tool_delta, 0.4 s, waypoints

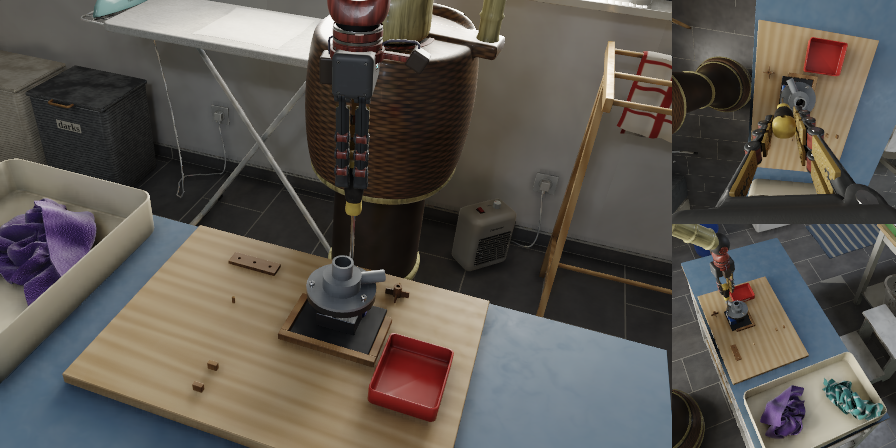R 46 472 790, 3 100 -3, -17 -3 -99, 31. Camera 759, 2 59 81, 100 -4 0

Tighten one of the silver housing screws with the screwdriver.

R503495503496497607469
